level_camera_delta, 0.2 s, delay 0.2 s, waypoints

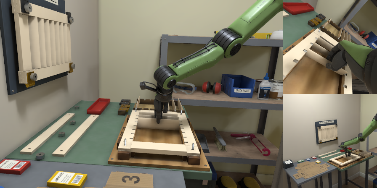R 84 314 865, 0 100 -2, 8 2 100, 12, tips 15 34 124, 23 61 125, 6 60 125, -10 40 65. Base. Camera 364, 1 23 97, 100 -4 0

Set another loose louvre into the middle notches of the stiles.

R498481505501501500495t501504499i500498500m501498499r500500501 B500500500
